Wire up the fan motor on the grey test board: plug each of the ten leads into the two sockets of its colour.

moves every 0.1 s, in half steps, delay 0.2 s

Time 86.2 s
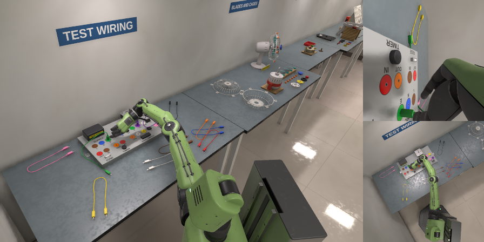C538 R425718500424565504486489402015t514526624i515568625m506543569r490541561e503681465

R507444487487504486500r500500501
R504442476482508473500m500500502r500500501
R502440466479510462500m500500502
R502448457476510455500m500500502
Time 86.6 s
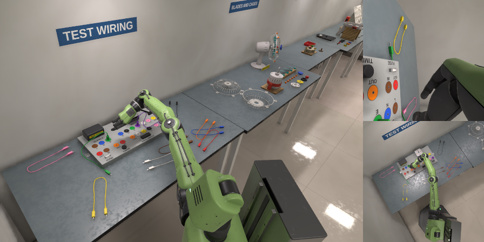C538 R428705497427569497486481403014t515526624i515568626m506543571r490540565e502676464

R506458452477510453500m500500502
R506470450479510452500
R505478448479510452500
R505484448481510452500
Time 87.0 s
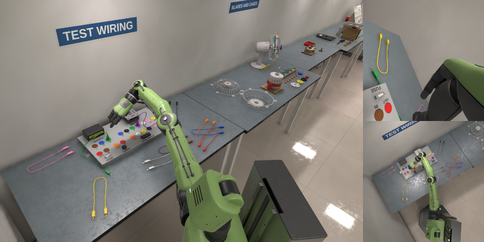C538 R430694488452587488471472409014t515526624i515568626m507543573r490540566e497667461

R506488450483508451500
R506492452487508452500
R504494458490508456500
R505496464492508465500
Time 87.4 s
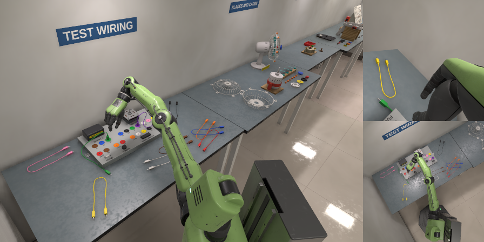C538 R432691477486597478454474415014t515526624i515568626m507543574r490540566e492661457

R503500472495506472500
R502500484496504484500
R501500496499502496500
hold
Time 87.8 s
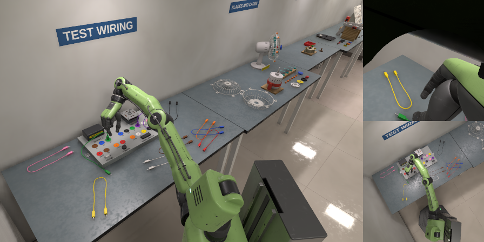C538 R434690469512595472443484419014t515526624i515568626m507543574r490540566e488659454

R500500500
B501500501
B509500509
B522500522
